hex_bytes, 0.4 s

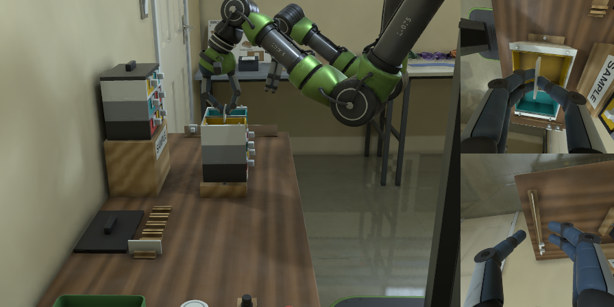R 124 366 1611, -24 97 1, -8 -1 -100, 35, tips 0 -27 146, 12 25 147, -12 25 147. L -25 326 1202, 11 99 -1, -99 11 6, 0, tips 0 6 143, 12 -8 146, -12 -8 146. Base. Camera 542, -1 35 94, 100 3 0

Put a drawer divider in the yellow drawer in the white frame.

800800800800800800B7E8008008008008008008008008007F581484186992A7DFFF3800800800800800800800800800800800800
